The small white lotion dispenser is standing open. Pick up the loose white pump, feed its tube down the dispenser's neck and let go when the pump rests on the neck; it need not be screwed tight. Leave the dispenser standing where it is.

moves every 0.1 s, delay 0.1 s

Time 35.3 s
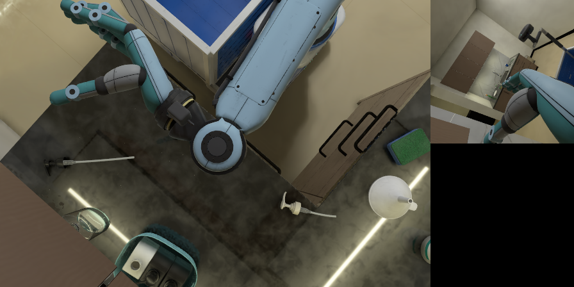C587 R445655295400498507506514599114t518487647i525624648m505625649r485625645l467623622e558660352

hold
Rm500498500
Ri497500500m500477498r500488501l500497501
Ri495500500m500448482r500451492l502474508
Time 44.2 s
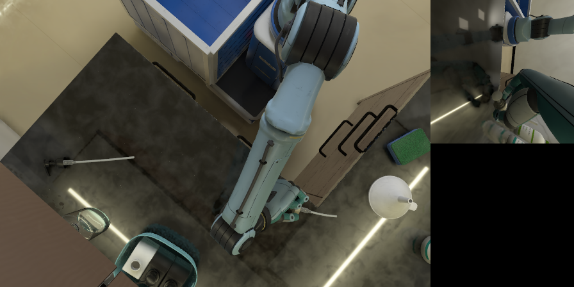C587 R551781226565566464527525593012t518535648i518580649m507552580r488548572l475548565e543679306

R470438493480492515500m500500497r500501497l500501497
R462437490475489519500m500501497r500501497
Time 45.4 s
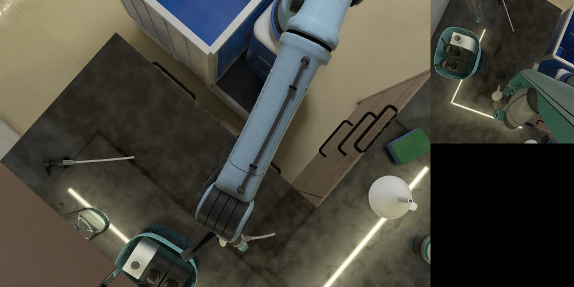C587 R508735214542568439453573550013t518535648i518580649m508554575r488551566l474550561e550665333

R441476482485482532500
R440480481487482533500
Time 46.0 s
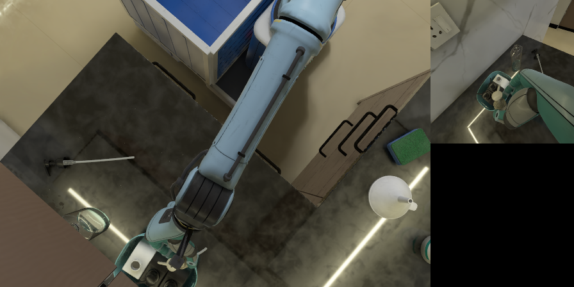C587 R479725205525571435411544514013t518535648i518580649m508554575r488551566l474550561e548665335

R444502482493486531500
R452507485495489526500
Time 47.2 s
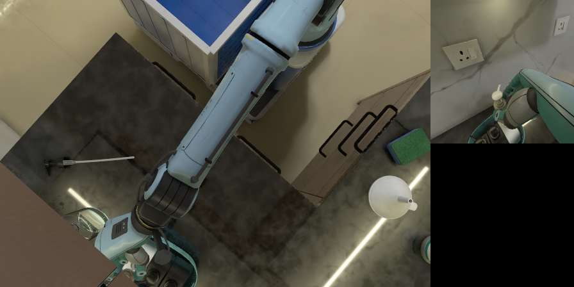C587 R453727197506573432400500491013t518535648i518580649m508554575r488551566l474550561e542668330

R500516496
R499517498
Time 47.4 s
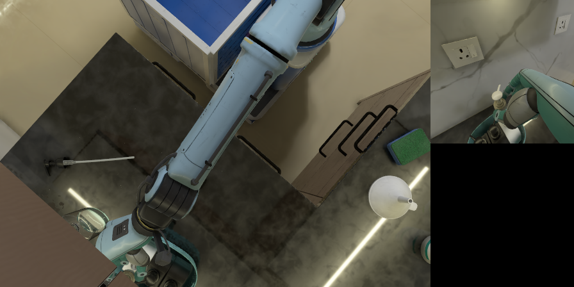C587 R453729196506573432400500491013t518535648i518580649m508554575r488551566l474550561e541669329

R498520499
R497522499500500501500
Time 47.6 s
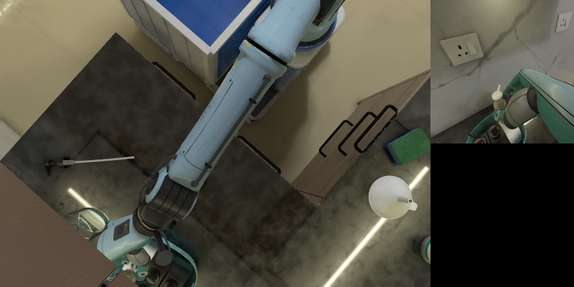C587 R453732196506573432400500491013t518535648i518580649m508554575r488551566l474550561e541670329

R497525499501500501500
R497528497503500501500
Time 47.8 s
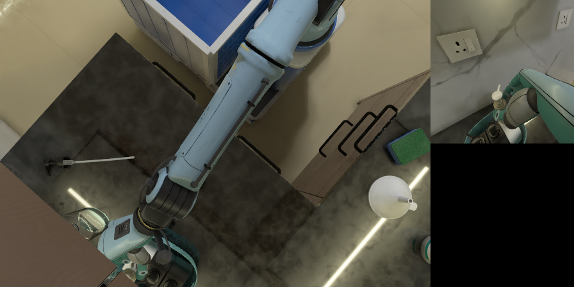C587 R453735196506573432400499491013t518535648i518580649m508554575r488551566l474550561e540670328

R497528495506500501500
R498528494508500501500
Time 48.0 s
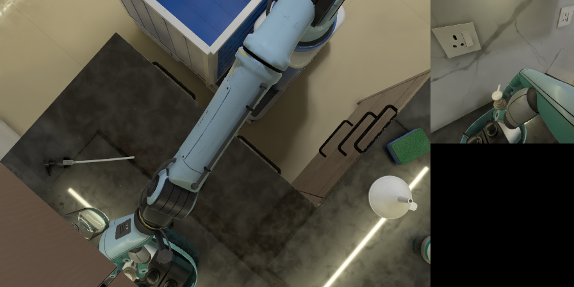C587 R452739196506573432400499491013t518535648i518580649m508554575r488551566l474550561e539671327

R499528495509500501500
R499527497508500500500
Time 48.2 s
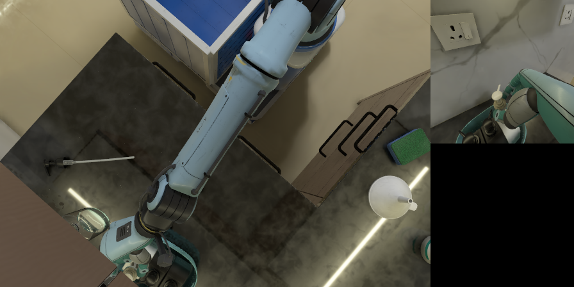C587 R452744195505577436400499490013t518535648i518580649m508554575r488551566l474550561e538672324

R500524498506500500500
R500517500504500500500
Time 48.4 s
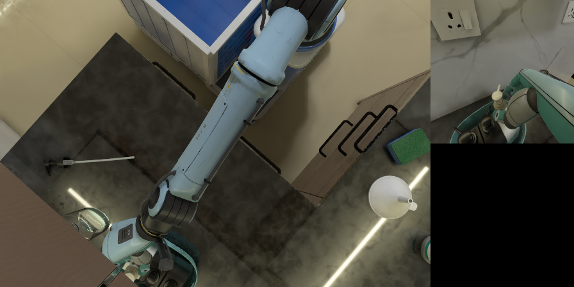C587 R452749194505580440400499490013t518535648i518580649m508554575r488551566l474550561e537674322

R500513501
R500508501
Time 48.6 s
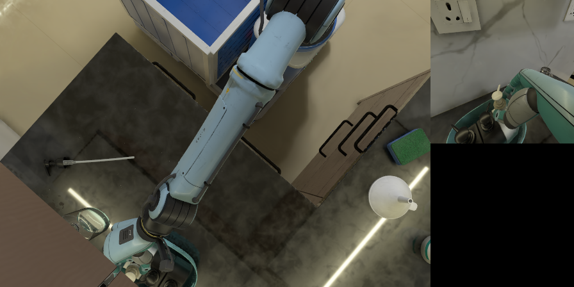C587 R452752194505581442400499490013t518535648i518580649m508554575r488551566l474550561e536675321

hold
R500502500
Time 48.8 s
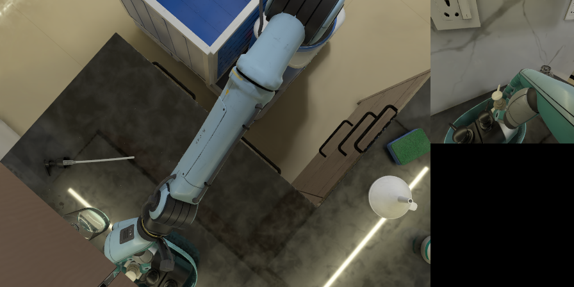C587 R452753194505581442400499490013t518535648i518580649m508554575r488551566l474550561e536675320

hold
hold
hold
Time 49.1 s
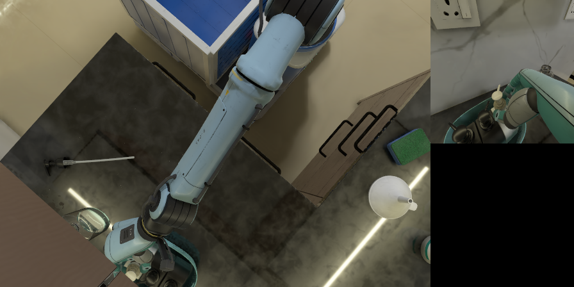C587 R452753194505581442400500490013t518535648i518580649m508554575r488551566l474550561e536675320

R500503501501500501500
R500506502502500501500
R500508502
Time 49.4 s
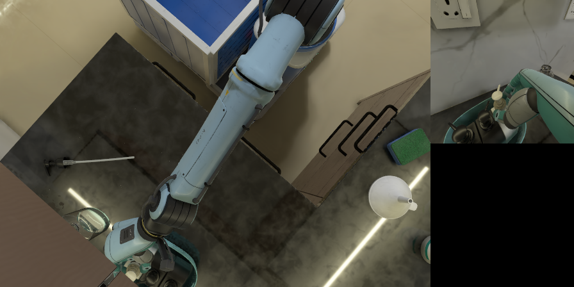C587 R452753194505581442400499490013t518535648i518580649m508554575r488551566l474550561e536675320

R500508501502500501500
R500506501
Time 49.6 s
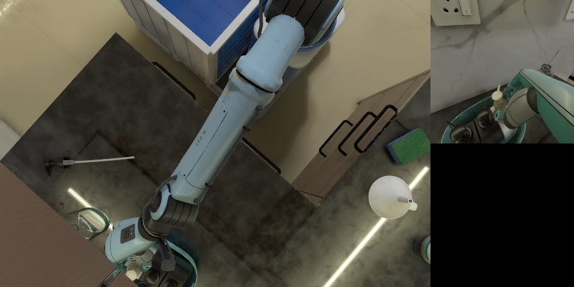C587 R452755195505582443400499490013t518535648i518580649m508554575r488551566l474550561e536676320

R500504501
R500502502
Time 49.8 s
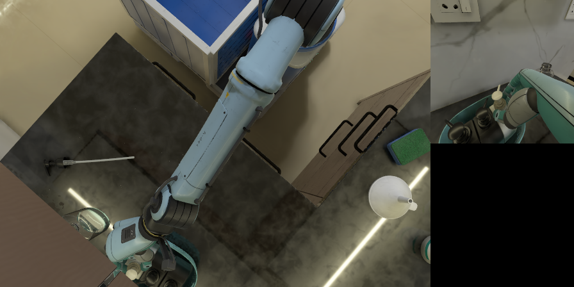C587 R452756195504583444400498490013t518535648i518580649m508554575r488551566l474550561e536676319

R499501502499500500500
R499501503498500500500
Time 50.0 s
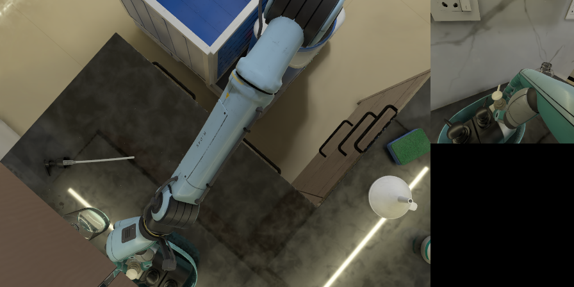C587 R452757195504583444400498490013t518535648i518580649m508554575r488551566l474550561e536676319

R499500504497500500500
R500500504496500499500
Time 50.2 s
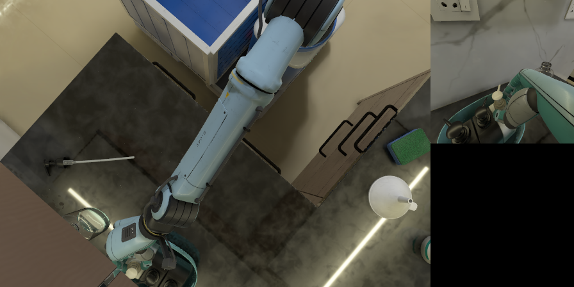C587 R451757195504582443400498490013t518535648i518580649m508554575r488551566l474550561e536676320

R500500504495500499500
R500501504493500499500
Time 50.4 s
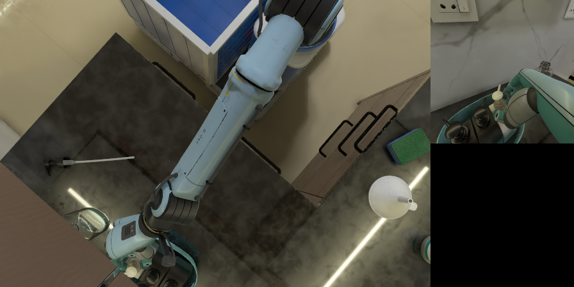C587 R451757196504581442400498490013t518535648i518580649m508554575r488551566l474550561e536676320

R499502504491500499500
R499503503490500499500
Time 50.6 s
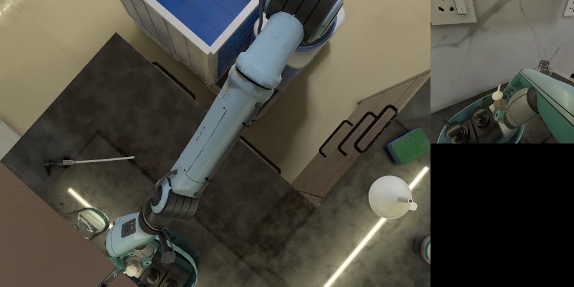C587 R451757196505579439400498490013t518535648i518580649m508554575r488551566l474550561e536676321

R500504502491500499500
R500505500
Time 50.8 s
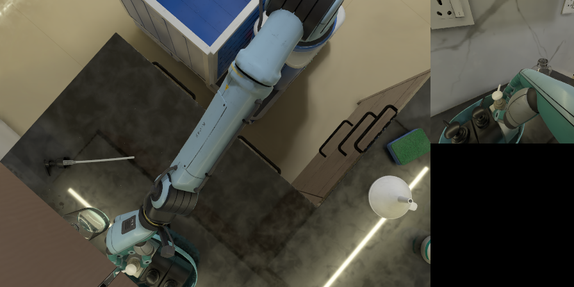C587 R451757197505576435400498490013t518535648i518580649m508554575r488551566l474550561e536676323

R500506499
hold
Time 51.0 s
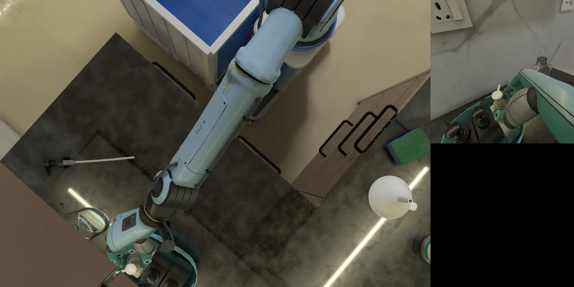C587 R451757197505573432400498490013t519536648i518580649m508554575r488551566l474550561e536677323

hold
hold
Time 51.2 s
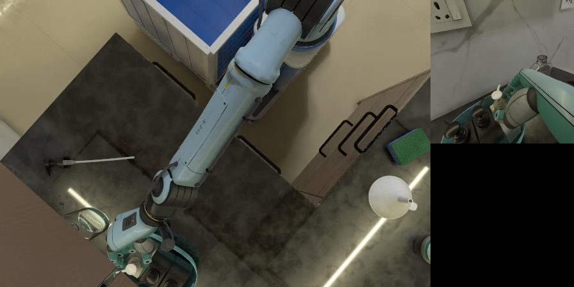C587 R451759197506573432400499490013t519536648i518580649m508554575r488551566l474550561e536678323

hold
hold
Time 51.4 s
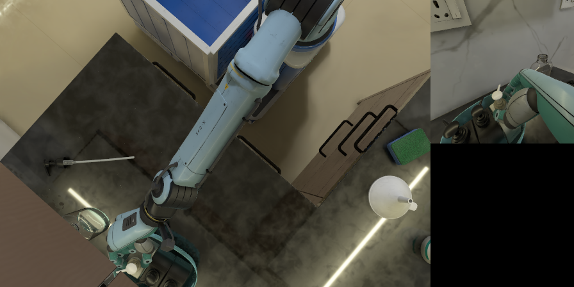C587 R451759196505573432400499491013t518536648i518580649m508554575r488551566l474550561e536678323

hold
Rt500507498i501492498
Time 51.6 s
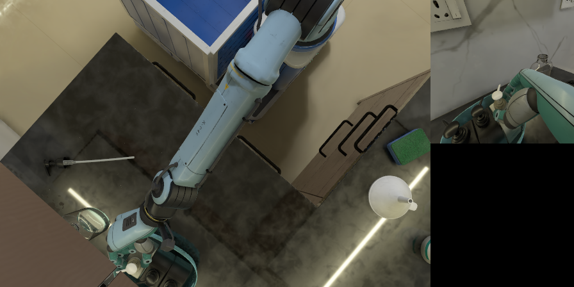C587 R451759196505573432400498491013t518536648i518580649m508554575r488551566l474550561e536678323

Rt501500500i500499500
Rt500499500i500501500
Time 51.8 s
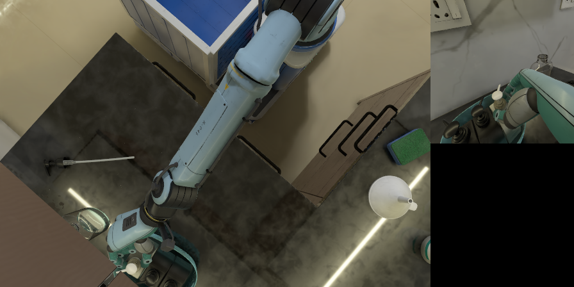C587 R451759196505573432400498491014t518535648i518580649m508554575r488551566l474550561e536678323

hold
Ri500501500
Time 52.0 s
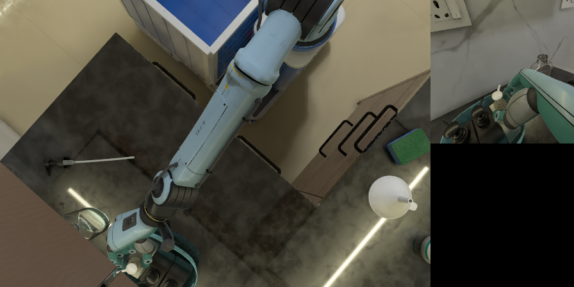C587 R451759196505573432400498491016t518534648i518581649m508554575r488551566l474550561e536678323

Rt500499500i500501500
Rt500495500i500505500m500500501r500500501
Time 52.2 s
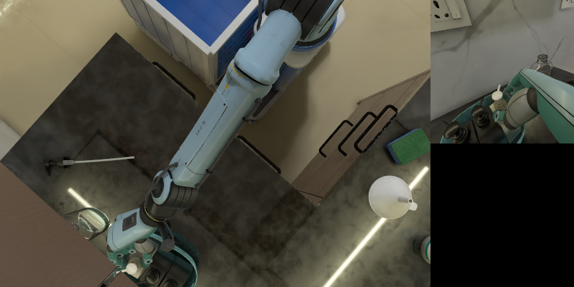C587 R451759196505573432400498491016t518534648i518582649m508554575r488551566l474550561e536678323

Rt500488500i500508500m500499506r500499502l500499502
Rt500487500i500511500m500499507r500497507l501498506
